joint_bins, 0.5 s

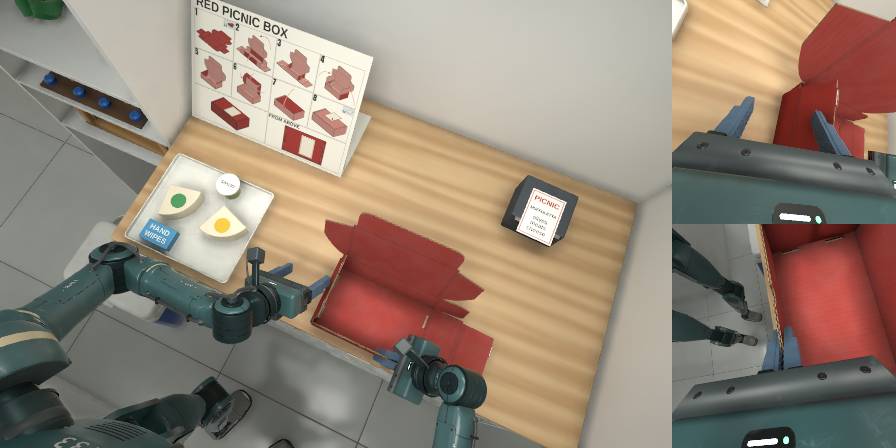R joints 46 30 -50 76 88 -86 -82, 477 -112 38, -21 57 -79, 93 37 2, 3. L joints 32 27 -55 123 2 -94 90, 469 103 112, 72 2 -69, 37 -86 35, 80. Torso joints 488. Base. Camera 376 -84 967, 23 25 -94, 73 -68 0

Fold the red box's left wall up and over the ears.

128 128 128 127 128 128 127 0 134 118 120 113 125 130 130 186 128 128 128 128
